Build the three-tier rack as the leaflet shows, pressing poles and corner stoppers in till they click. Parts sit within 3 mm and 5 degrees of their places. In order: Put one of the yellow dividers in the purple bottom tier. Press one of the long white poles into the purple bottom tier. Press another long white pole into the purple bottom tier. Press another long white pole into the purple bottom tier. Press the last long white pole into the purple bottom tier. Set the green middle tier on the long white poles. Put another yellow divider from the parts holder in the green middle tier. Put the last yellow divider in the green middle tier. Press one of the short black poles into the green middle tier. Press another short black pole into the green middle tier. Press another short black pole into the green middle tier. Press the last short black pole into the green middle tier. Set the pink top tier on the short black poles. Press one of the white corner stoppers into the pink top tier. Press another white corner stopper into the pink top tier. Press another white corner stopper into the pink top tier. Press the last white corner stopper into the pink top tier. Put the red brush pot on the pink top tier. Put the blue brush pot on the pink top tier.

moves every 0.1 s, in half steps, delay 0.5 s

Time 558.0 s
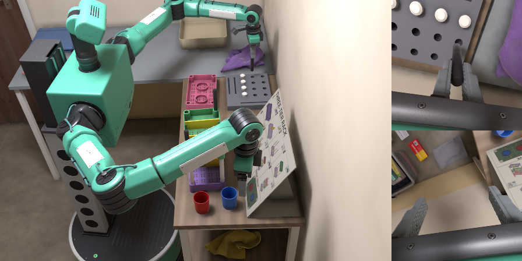C542 R517732456500600500521500598088e432702429 L545772688500600500495500600015e455718719

L441462407
L439466405
L439472405
L439476405
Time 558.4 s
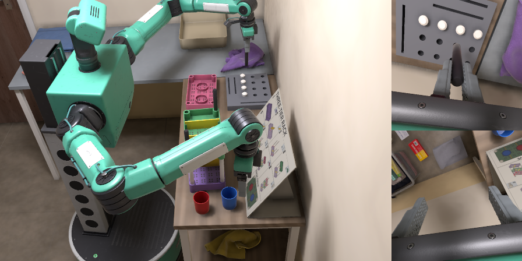C542 R517732456500600500521500598088e432702429 L535758673500600501495499600015e454715719

L437476404e527476475
L437476404e530470469
L437476404
L437478404
